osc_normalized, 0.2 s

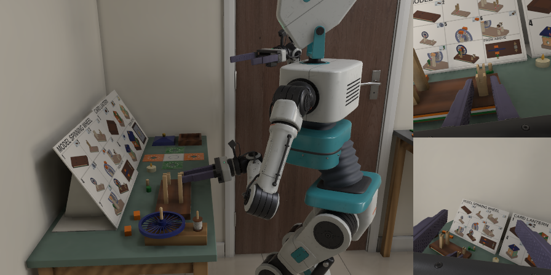R 361 -23 1191, 41 91 -7, 91 -41 -2, 128. L 413 313 808, 79 59 -18, 60 -80 0, 32. Base. Camera -361 1276 1354, 54 -78 -31, -82 -57 -2

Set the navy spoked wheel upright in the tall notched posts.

[0.000, 0.000, 0.000, 0.000, 0.000, 0.000, -1.00, 0.000, 0.000, 0.030, 0.000, 0.000, 0.000, 0.50, 0.000, 0.000, 0.000]
